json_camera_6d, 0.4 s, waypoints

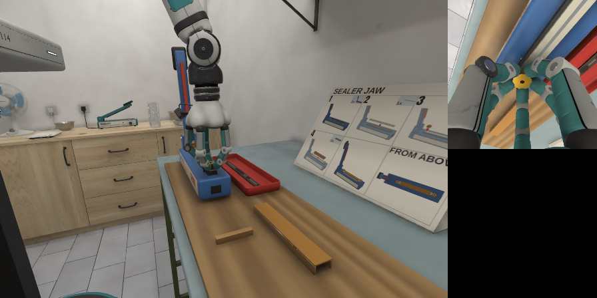R -32 33 534, 4 97 25, 100 -3 -3, 19, tips 0 -18 146, 17 -6 145, 10 14 146, -10 14 146, -17 -6 145. Camera 266, -4 -97 -25
{"arm": {"position": [-0.032, 0.033, 0.534], "rotation": [0.021, -0.249, 0.968, 0.999, -0.033, -0.030], "gripper": 0.019, "thumb": [0.000, -0.018, 0.146], "index": [0.017, -0.006, 0.145], "middle": [0.010, 0.014, 0.146], "ring": [-0.010, 0.014, 0.146], "little": [-0.017, -0.006, 0.145]}}

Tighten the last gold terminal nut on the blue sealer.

{"arm": {"position": [-0.033, 0.031, 0.534], "rotation": [0.773, -0.189, 0.606, 0.634, 0.172, -0.754], "gripper": 0.004, "thumb": [0.000, -0.011, 0.142], "index": [0.006, 0.000, 0.139], "middle": [0.003, 0.004, 0.138], "ring": [-0.003, 0.003, 0.139], "little": [-0.005, -0.002, 0.139]}}
